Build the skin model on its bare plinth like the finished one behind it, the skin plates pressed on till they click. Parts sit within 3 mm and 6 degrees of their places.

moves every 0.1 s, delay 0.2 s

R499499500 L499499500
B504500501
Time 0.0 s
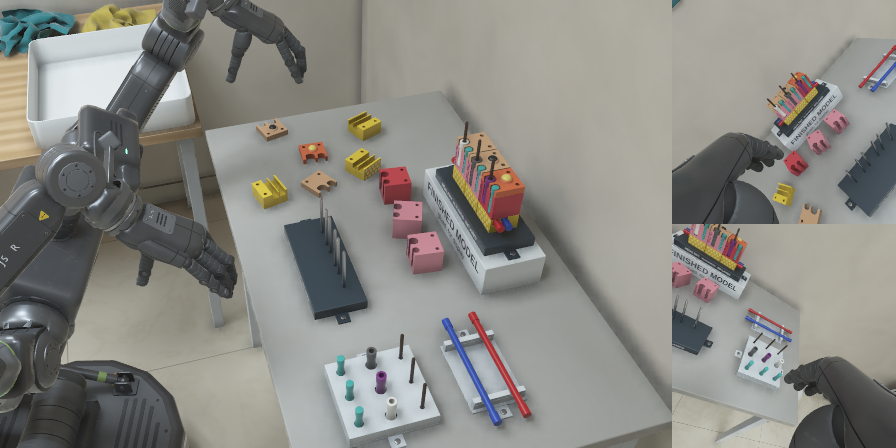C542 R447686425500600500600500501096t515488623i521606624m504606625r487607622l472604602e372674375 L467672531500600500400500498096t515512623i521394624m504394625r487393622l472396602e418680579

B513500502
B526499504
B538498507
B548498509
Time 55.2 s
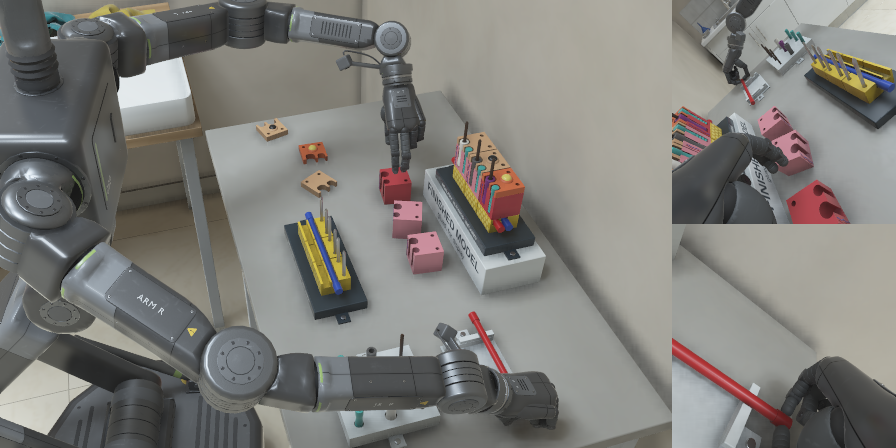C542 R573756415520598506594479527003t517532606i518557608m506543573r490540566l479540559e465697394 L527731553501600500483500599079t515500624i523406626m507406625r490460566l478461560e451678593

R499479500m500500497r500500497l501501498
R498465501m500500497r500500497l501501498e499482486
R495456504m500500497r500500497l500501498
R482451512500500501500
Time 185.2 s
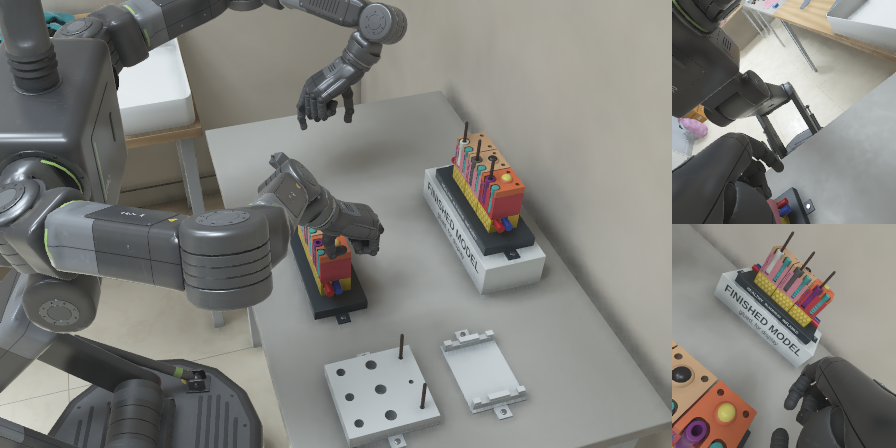C542 R507725472503600502592496538010t518529606i518565607m507543574r490540566l479540559e468644393 L493708549500600500597500526049t515497624i515410625m506456574r490459566l479461559e453655591

R533516442499506501500e482520470
R530515447500506501500e484523474
R522512459500504501500e489518483
R514508473500503500500
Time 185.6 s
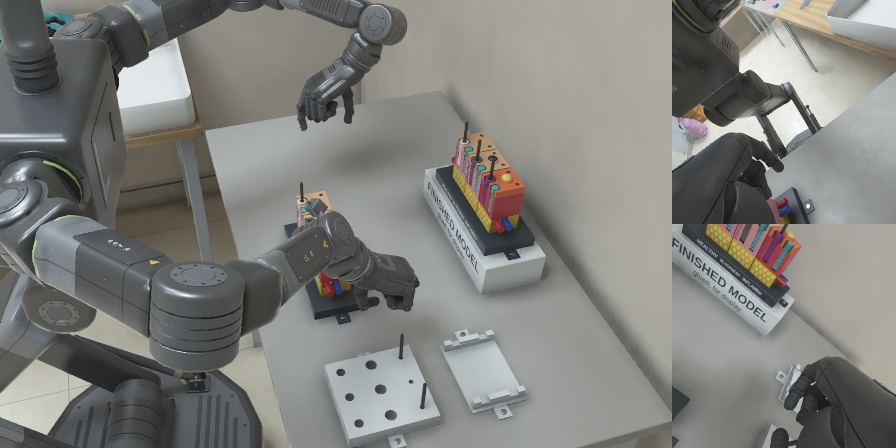C542 R521733447501600501595499530010t518529606i518565607m507543574r490540566l478539560e459653376 L493709549500600500597500526049t515497624i515410625m506456574r490459566l479461559e453655591

R507503488
hold
R499499500
hold
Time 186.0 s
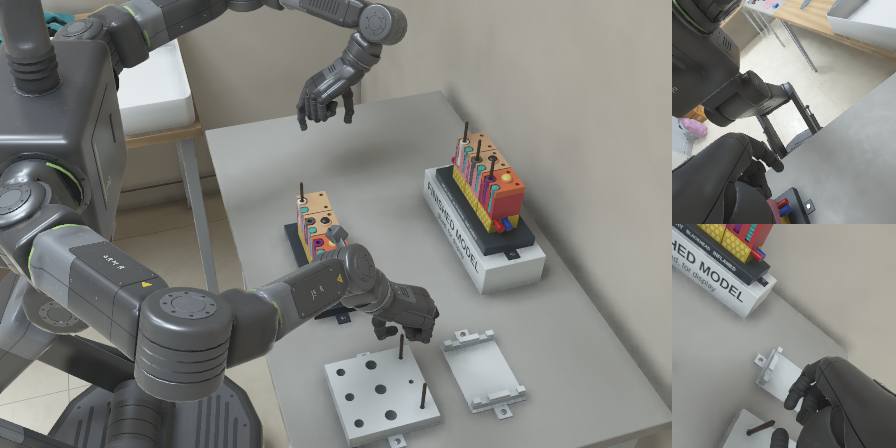C542 R525736439501600501596499527010t518529606i518565607m507543574r490540566l478539560e457656374 L493708549500600500597500526049t515497624i515410625m506456574r490459566l479461559e453655591

hold
hold
hold
R499499502
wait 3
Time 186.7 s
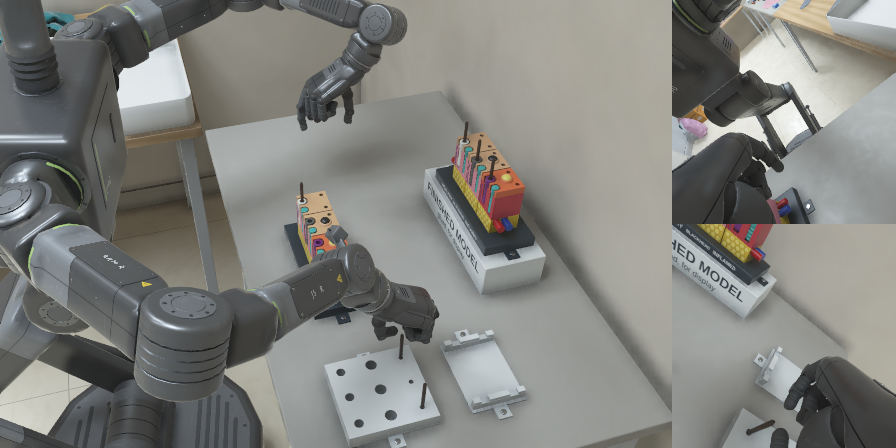C542 R525736439501600501596499527010t518529606i518565607m507543574r490540566l478539560e457656374 L493708549500600500597500526049t515497624i515410625m506456574r490459566l479461559e453655591

R499506500t499502500i500498500
R499514501500500501500t499505500i500495500
R499518501
R499515501i500495500
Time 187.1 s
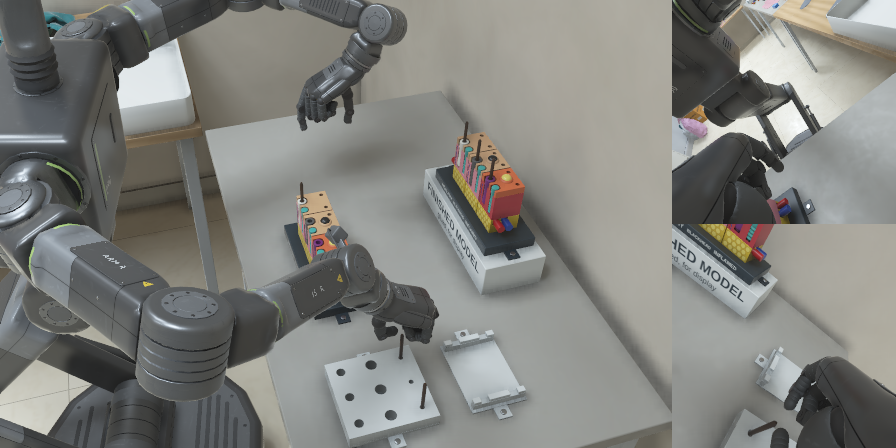C542 R525738440501600501596499527008t517531606i518563608m507543574r490540566l478539560e458657374 L493708549500600500597500526049t515497624i515410625m506456574r490459566l479461559e453655591

R499509500i500495500
Rt500501500i500495500
Rt501502500i501495500
Rt501503500i501495500
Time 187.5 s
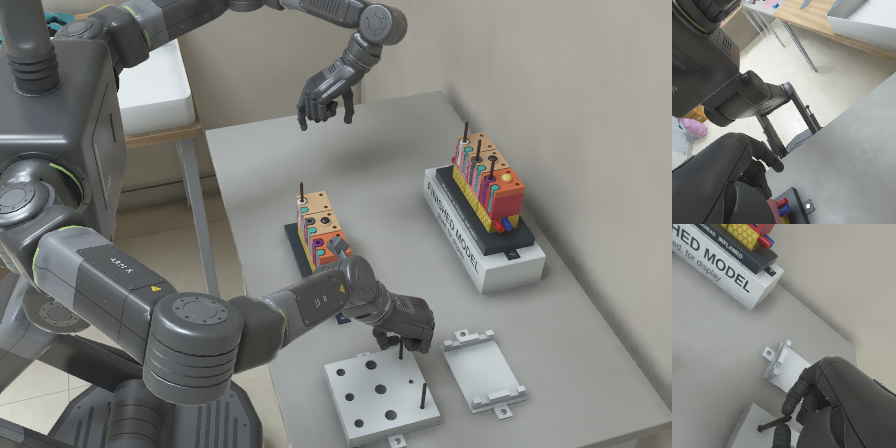C542 R525743440500600501596500527001t517534606i518557608m507543574r490540566l478539560e459660375 L493708549500600500597500526049t515497624i515410625m506456574r490459566l479461559e453655591

Rt500503500i500495500
R499497500t500499500i500499500
R499490500t500502498i500498498m500500499r500500499l500501499
R499480501t501505497i501496496m500500497r500500497l501500497
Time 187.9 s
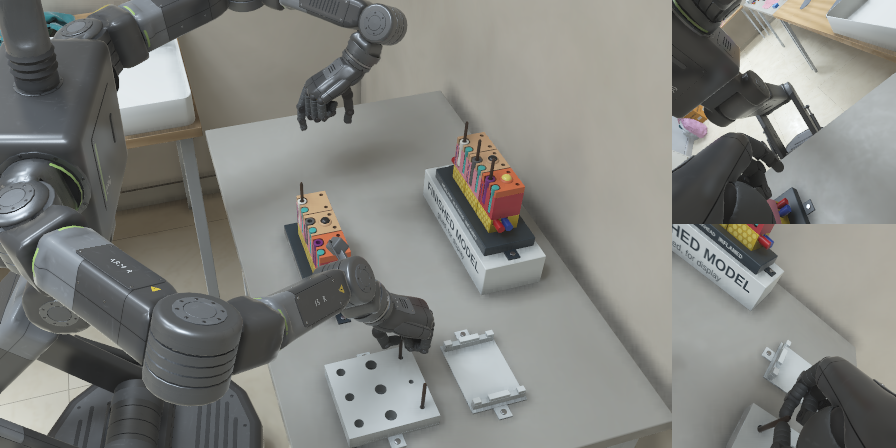C542 R525743440500600501596500527000t517535607i519553609m507543574r490540566l478539560e459660375 L493708549500600500597500526049t515497624i515410625m506456574r490459566l479461559e453655591

R498462504t501506497i501495497l501501497e494479497 Le501500499
R494447508t501506497i501495497m500500497r500500497e493471498 Le501500499
R486440521500500499500t501505498m500500497r500500497l501500497e495468502
R477445534500500499500m500500497l500500498e500472508
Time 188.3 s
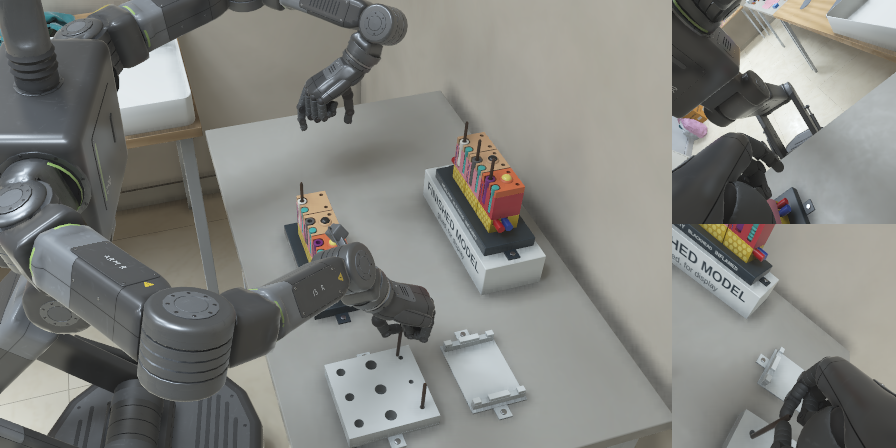C542 R524730441500600501596499527000t518536605i519553607m507543571r490540563l479540557e457653374 L493708549500600500597500526049t515497624i515410625m506456574r490459566l479461559e453655591

R469453548m500500497r500500497l500500498e507474516
R464464554500500499500m500500497r500501497l500500498e513476525
R461473560500500498500e519478535
R459481562i501495498m500500497r500501498l500501498e522480542
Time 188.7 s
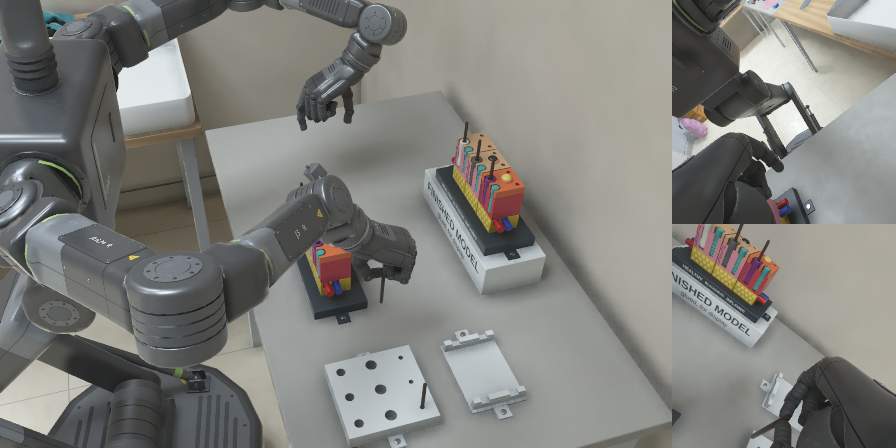C542 R514712457502600502596498527000t518536605i519553607m507543567r490540559l479540554e459643379 L493708549500600500597500526049t515497624i515410625m506456574r490459566l479461559e453655591

R459486563500499498500e523482548
R458491563500499498500e523485556
R460494559500500498500t500506498i501494497m500501498r499501499l500501499e520488560
R463497555e517492559
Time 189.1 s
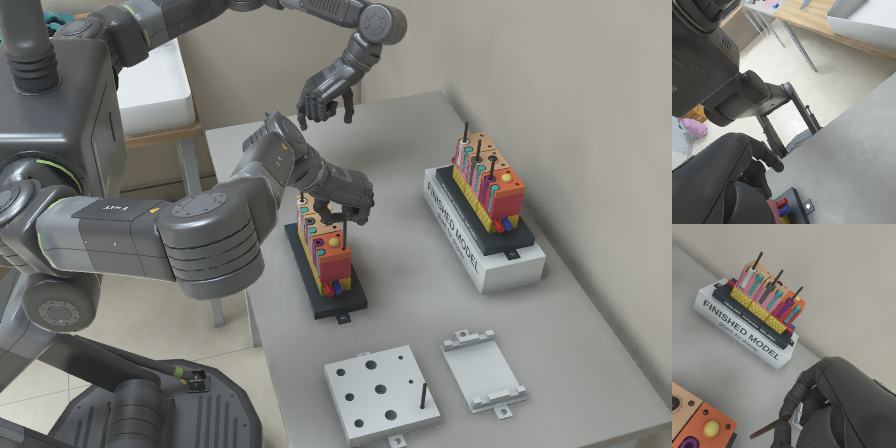C542 R499707481505600501596495528000t518536606i519552608m507543564r490541557l478541552e467636397 L493709549500600500597500526049t515497624i515410625m506456574r490459566l479461559e453655591

R471499542500500499500e511494548
R480500528m500501500r500501499l500501499
R490500512
R496499503501500500500
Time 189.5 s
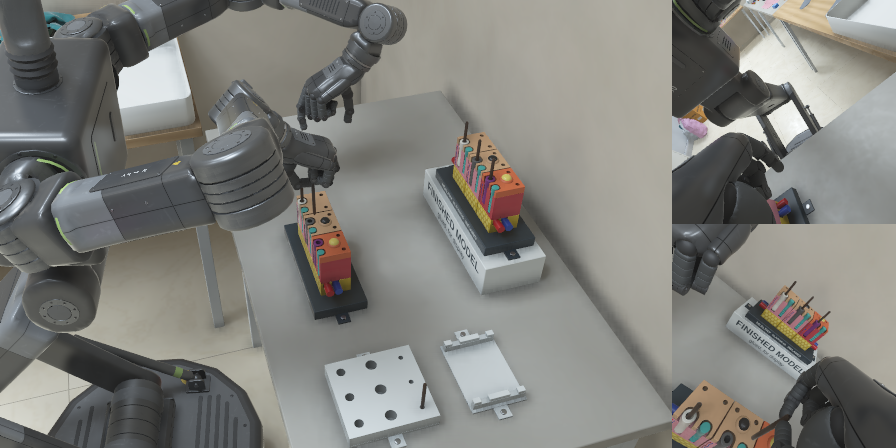C542 R487706498506600501596494527000t517537606i519552608m507545563r490542556l478542551e472633416 L493708549500600500597500526049t515497624i515410625m506456574r490459566l479461559e453655591

hold
hold
hold
hold
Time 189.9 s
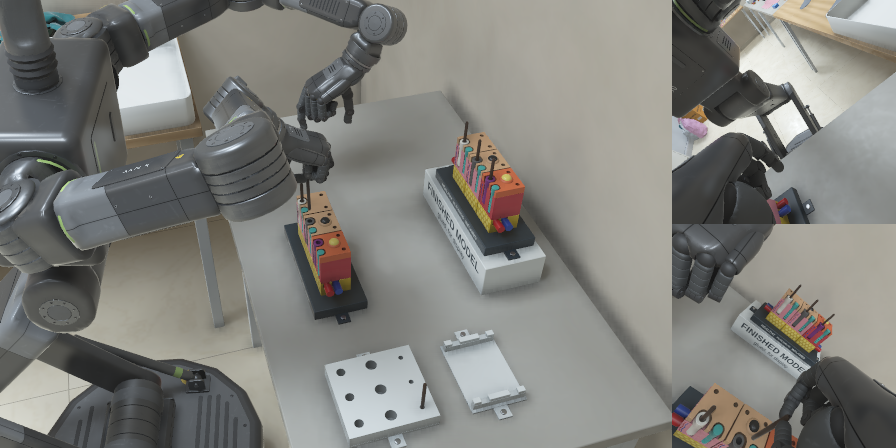C542 R487706499506600502596493527000t517537606i519552608m507545563r490543556l478542551e472633417 L493708549500600500597500526049t515497624i515410625m506456574r490459566l479461559e454655591

hold
R500499498
hold
hold
hold
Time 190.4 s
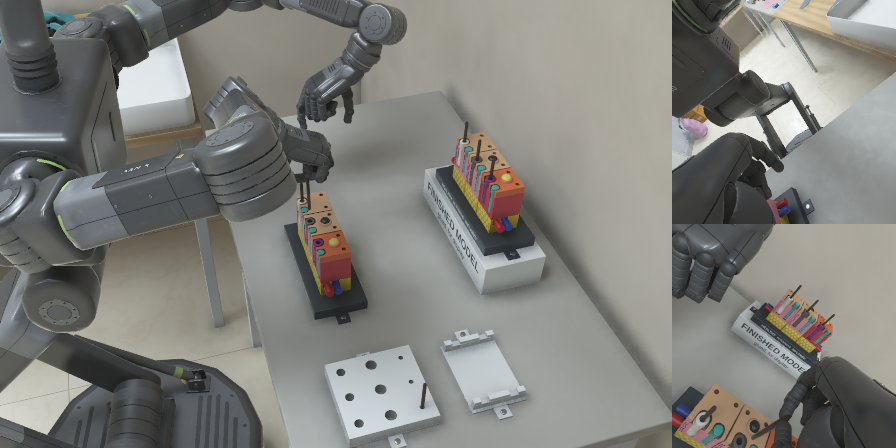C542 R487706499506600502596493527000t517537606i519552608m507545563r490543556l478542551e472633417 L493708549500600500597500526049t515497624i515410625m506456574r490459566l479461559e453655591

R499506500502499500500
R498512501504499500500
R498517500504499500500
R499516500
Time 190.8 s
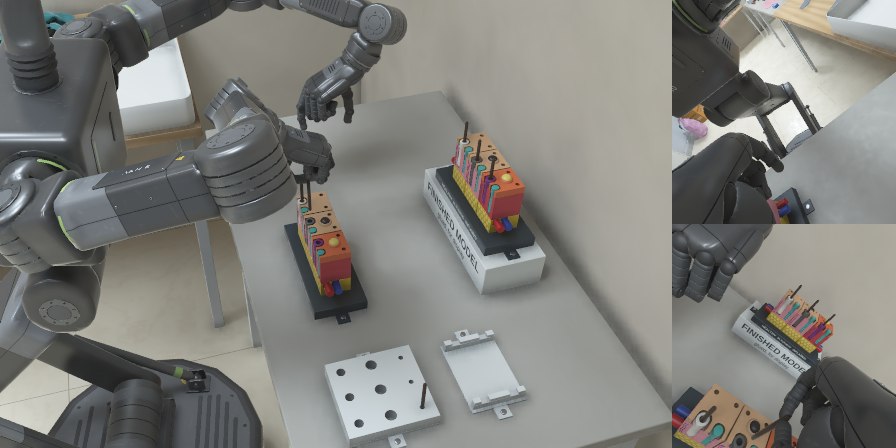C542 R487708500506600504596493528000t517537606i519552608m507545563r490543556l478542551e473635417 L493708549500600500597500526049t515497624i515410625m506456574r490459566l479461559e453655591

R499516499
R499515500
R498521499e504511507
R499527498
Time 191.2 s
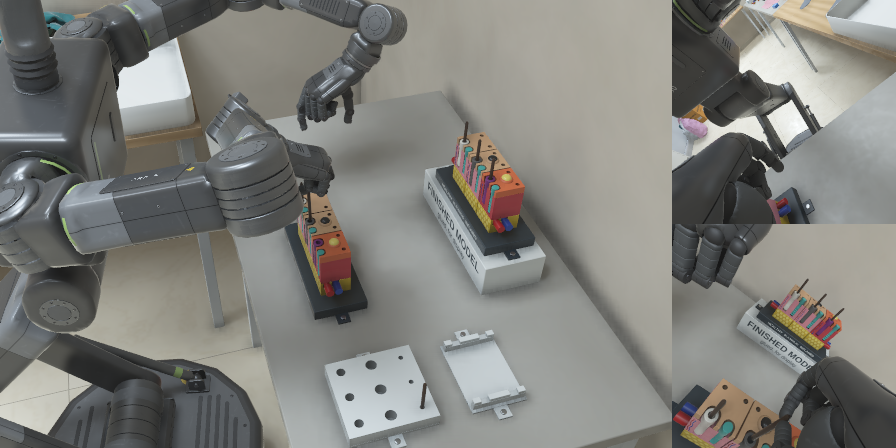C542 R487715500506600506596492528000t517537606i519552608m507545563r490543556l478542551e475640417 L493708549500600500597500526049t515497624i515410625m506456574r490459566l479461559e453655591

R499524498
R499515499
R499505499
hold
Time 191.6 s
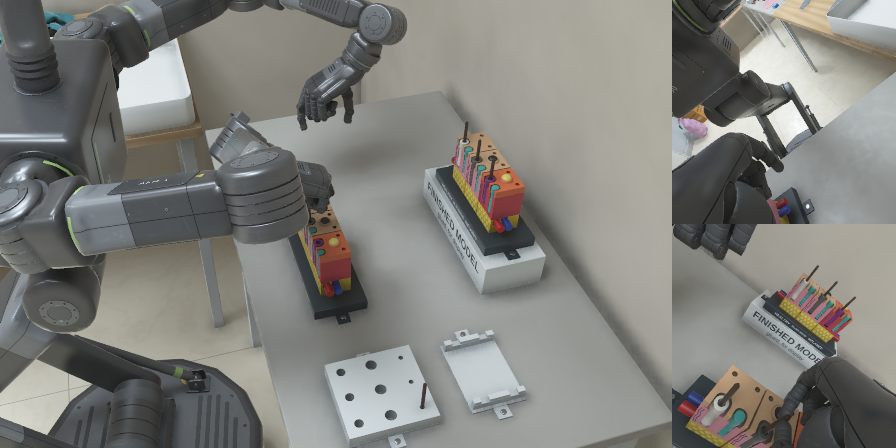C542 R487723500506600506596492528000t517537606i519552608m507545563r490543556l478542551e476645419 L493708549500600500597500526049t515497624i515410625m506456574r490459566l479461559e453655591

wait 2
Rt501504498i501495497
R499498499t500501499i500498499
Rt500499500i500501500
R499496499t500499500
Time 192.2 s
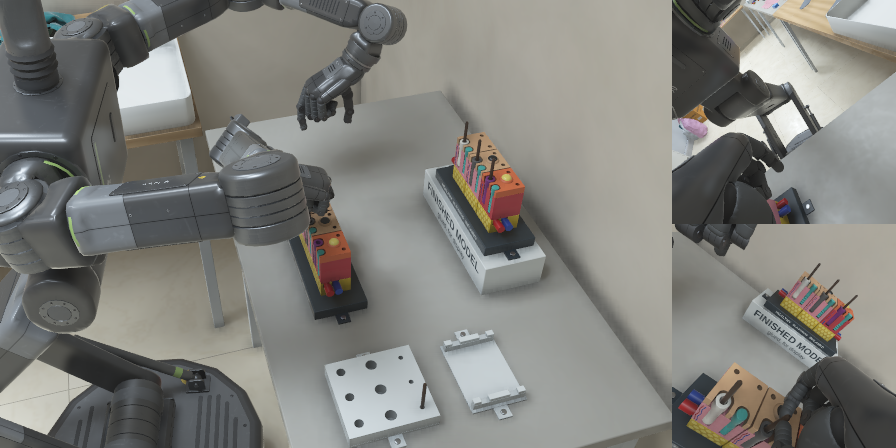C542 R487724500506600506596492528000t517537606i519552608m507545563r490543556l478542551e477646419 L493708549500600500597500526049t515497624i515410625m506456574r490459566l479461559e453655591

R499491499t500498500i500502500
R500485498t500498500i500502500
R502483494t500494501i499508500m500499502r500499502l500499501
R506485487t500492501i499510499m500499505r500497503l501498504
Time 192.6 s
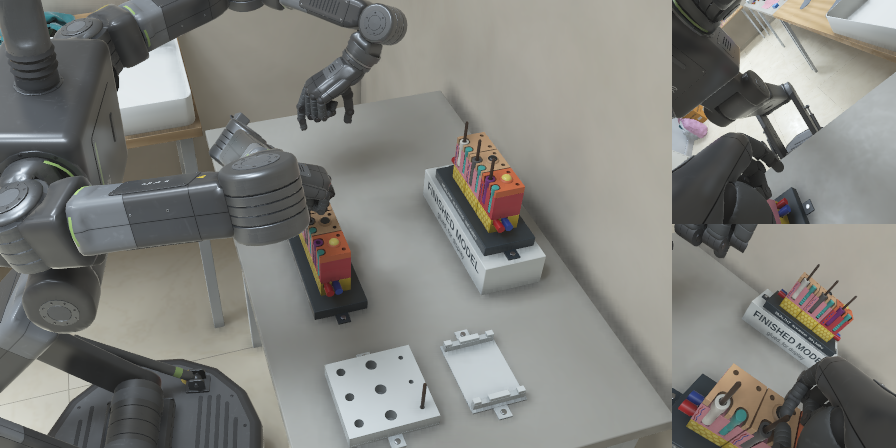C542 R487722500506600506596492528001t517534606i519555608m507545563r490543556l478542551e476644418 L493708549500600500597500526049t515497624i515410625m506456574r490459566l479461559e453655591

R514492473t500496500m500498507r500498506l500499503e492494470
R522499459499500501500i499504500m499499507l501498505e489498457
R528506447m499500506r500500503l500500503e484501447
R531510440499500502500r500500502l500500503e480506443
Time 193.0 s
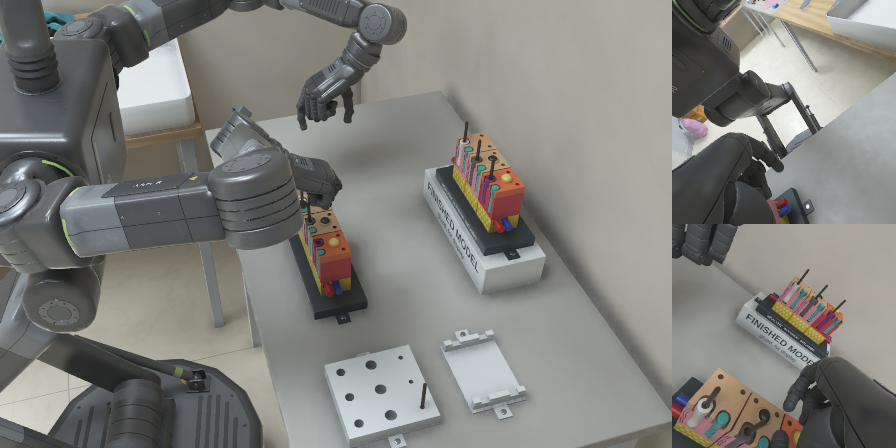C542 R490718493506600506596492528011t517528607i518564607m507543569r490540560l478541554e473642408 L493708549500600500597500526049t515497624i515410625m506456574r490459566l479461559e453655591

R532513437499501502500r500500502l500500502e477508445
R532512438m500500501r500500502e475510449
R532514438498500501500m500500501r500500502e475512455
R532514439498500501500r500500502l501500501e475516459
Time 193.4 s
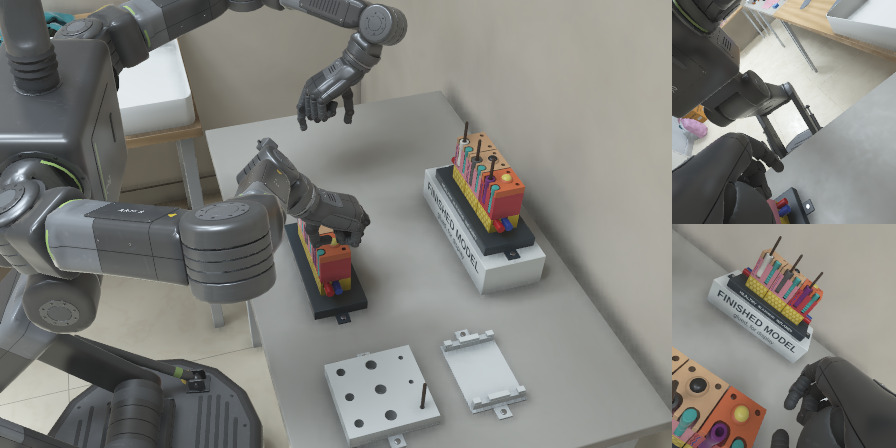C542 R501721474504600504596495528011t517528606i517565608m506543573r490540563l478540558e467643392 L493708549500600500597500526049t515497624i515410625m506456574r490459566l479461559e453655591

R533515439e476519464
R533516439499501501500e477523467
R532515439499500501500l500499501e479521474
R531514440498500501500
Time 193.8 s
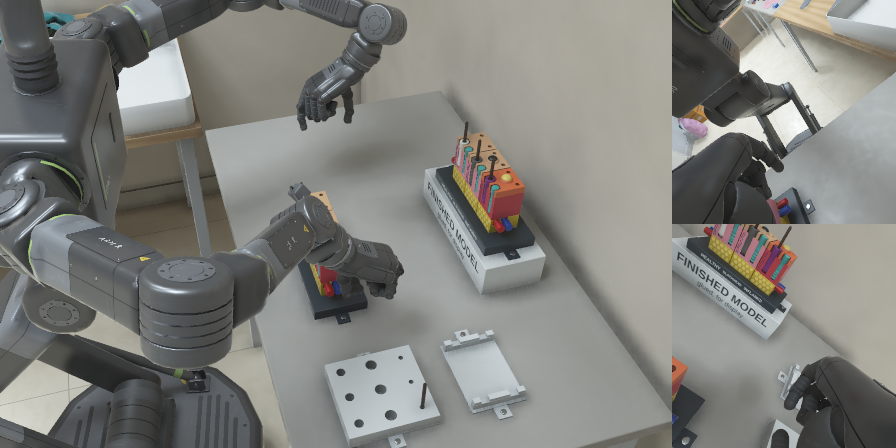C542 R513727451502600502596497528011t517528606i517565608m506543574r490540566l479540559e458649376 L493708549500600500597500526049t515497624i515410625m506456574r490459566l479461559e453655591

R531513443498500501500e487513486
R528512449e492514491
R521508461499500501500
R513504474
